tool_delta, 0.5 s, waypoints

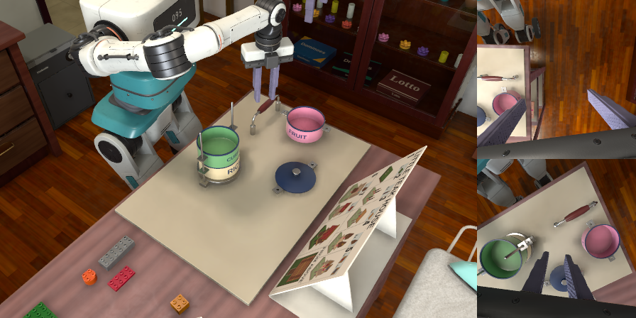R 72 796 990, -1 100 0, 96 1 27, 32. L 246 707 1316, 0 100 0, 45 0 89, 128. Camera 1010, 0 73 68, 100 0 0

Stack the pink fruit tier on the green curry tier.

R490598580499500432500 L500500501500500500500
